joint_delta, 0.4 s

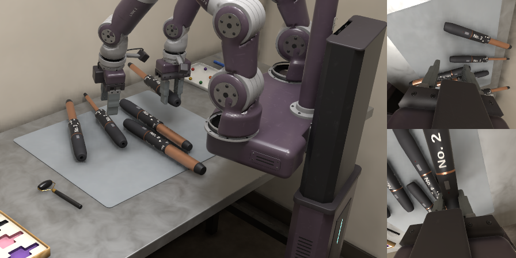R joints -15 20 34 103 6 23 41, 391 -92 942, 0 4 -100, -51 -86 -3, 34. L joints 1 4 40 99 13 30 39, 429 170 1020, 13 -11 -99, 76 -63 17, 56. Torso joints 763. Base. Camera -467 1422 1814, 40 -78 -49, -87 -49 7

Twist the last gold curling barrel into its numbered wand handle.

R514567500450441488624490 B500500500
